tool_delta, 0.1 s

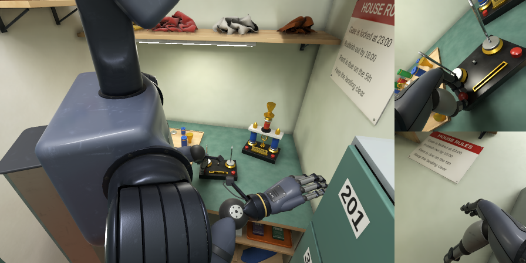R 293 464 379, 81 54 22, 52 -84 14, 96, tips 15 -12 123, 21 106 124, 4 106 125, -13 107 122, -28 104 102. L 23 752 774, -3 100 1, -22 1 -98, 11, tips 14 -34 125, 24 -60 126, 6 -60 125, -10 -43 56, -22 -42 51. Base. Camera 1602, -1 55 83, 100 1 0

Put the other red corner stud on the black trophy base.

R500500500t500500500i500500500m500500500r500500500l500500500 L500500505500500500489t503484495i498509497m500507497r500501501l501501501 B500500500
